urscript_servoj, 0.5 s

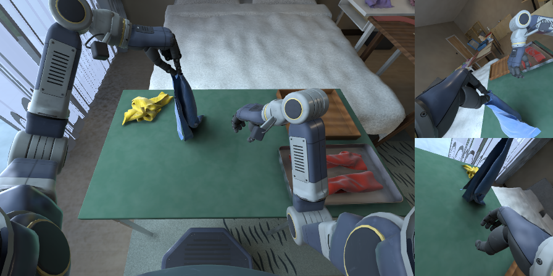R joints 22 23 -28 115 30 -101 -18, 418 -118 963, -1 0 -100, 77 64 -1, 38, tips 14 21 124, 21 73 125, 4 73 125, -13 74 122, -28 76 109. L joints 34 66 -43 83 91 -84 -35, 511 85 1136, 11 -34 -94, -28 89 -35, 0, tips 15 -39 125, 17 -52 126, 6 -45 62, -10 -43 56, -22 -42 51. Torso joints 600. Base. Head 0 57. Camera 72 0 1453, 56 0 -83, 0 -100 0
servoj([0.3901, 0.4032, -0.4940, 2.0028, 0.5304, -1.7636, -0.3059]) # right
rq_move(155) # right
set_thumb([0.014, 0.021, 0.124]) # right
set_index([0.021, 0.073, 0.125]) # right
set_middle([0.004, 0.073, 0.125]) # right
set_ring([-0.013, 0.074, 0.122]) # right
set_little([-0.028, 0.076, 0.109]) # right
servoj([0.5914, 1.1445, -0.7449, 1.4506, 1.5850, -1.4629, -0.6145]) # left
rq_move(255) # left
set_thumb([0.015, -0.039, 0.125]) # left
set_index([0.017, -0.052, 0.126]) # left
set_middle([0.006, -0.045, 0.062]) # left
set_ring([-0.010, -0.043, 0.056]) # left
set_little([-0.022, -0.042, 0.051]) # left
set_torso([0.600])
set_base([0.000, 0.000, 0.0000])
set_head([-0.0010, 0.9988])

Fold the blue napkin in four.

rq_move(154) # right
set_thumb([0.015, 0.021, 0.124]) # right
set_middle([0.004, 0.074, 0.125]) # right
set_ring([-0.012, 0.074, 0.122]) # right
servoj([0.6265, 1.1722, -0.6662, 1.6535, 1.5894, -1.4307, -0.3749]) # left
set_thumb([0.018, -0.064, 0.114]) # left
set_index([0.021, -0.027, 0.114]) # left
set_middle([0.006, -0.045, 0.063]) # left
